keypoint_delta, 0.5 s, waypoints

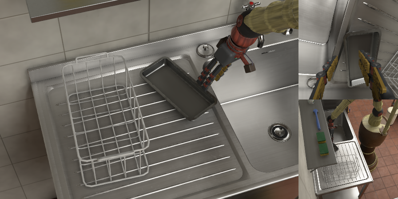R 216 1255 1034, -31 95 5, -75 -21 -62, 57. Camera 1350, 1 80 60, 100 -1 0

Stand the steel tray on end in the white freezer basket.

R499508500481496489513504514
